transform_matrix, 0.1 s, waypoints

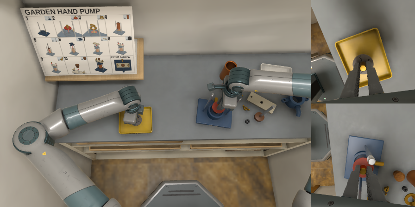R 563 -130 926, 0 0 -100, 98 -19 0, 17. L 530 253 867, 0 0 -100, 98 -18 0, 17. Base. Camera 208 165 1916, 35 -1 -94, -2 -100 0
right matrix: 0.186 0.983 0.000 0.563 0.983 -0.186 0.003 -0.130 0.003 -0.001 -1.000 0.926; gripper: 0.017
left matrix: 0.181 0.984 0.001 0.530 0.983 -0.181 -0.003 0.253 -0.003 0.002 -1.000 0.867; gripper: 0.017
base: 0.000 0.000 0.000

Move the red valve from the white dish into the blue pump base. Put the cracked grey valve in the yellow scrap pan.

right matrix: 0.178 0.984 -0.002 0.563 0.984 -0.178 -0.001 -0.131 -0.001 -0.002 -1.000 0.920; gripper: 0.007
left matrix: 0.175 0.985 -0.003 0.530 0.985 -0.175 -0.002 0.253 -0.003 -0.002 -1.000 0.851; gripper: 0.007
